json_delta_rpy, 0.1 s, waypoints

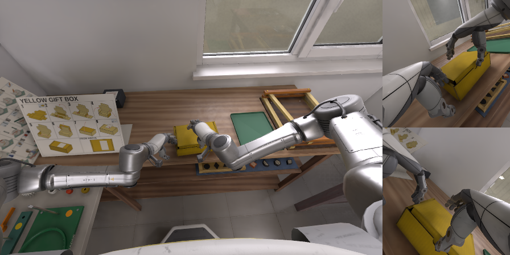R 548 -56 104, 35 15 -92, 85 36 38, 91, tips 10 -3 134, 25 105 136, 6 104 136, -11 105 132. L 505 62 74, 12 -32 -94, -92 33 -23, 60, tips 12 -13 134, 25 -89 135, 6 -88 135, -11 -89 132. Base. Camera 128 -5 702, 63 -5 -78, -8 -100 0

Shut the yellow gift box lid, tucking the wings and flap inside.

{"right": {"position": {"x": 3.1, "y": -0.5, "z": -0.5}, "rotation": {"roll": -0.3, "pitch": 0.8, "yaw": 0.4}, "grip": 0.89, "thumb": {"thumb_x": -0.1, "thumb_y": 0.5, "thumb_z": -0.4}, "index": {"index_x": -0.1, "index_y": 0.0, "index_z": 0.0}, "middle": {"middle_x": -0.2, "middle_y": -0.1, "middle_z": -0.4}, "ring": {"ring_x": 0.0, "ring_y": -0.2, "ring_z": 0.0}}, "left": {"position": {"x": 0.1, "y": 0.2, "z": -8.6}, "rotation": {"roll": 0.8, "pitch": 1.2, "yaw": 0.0}, "thumb": {"thumb_x": 0.1, "thumb_y": 0.3, "thumb_z": 0.2}, "index": {"index_x": -0.2, "index_y": 1.5, "index_z": 0.2}, "middle": {"middle_x": 0.0, "middle_y": -0.6, "middle_z": 0.0}, "ring": {"ring_x": 0.0, "ring_y": -0.1, "ring_z": 0.0}}}
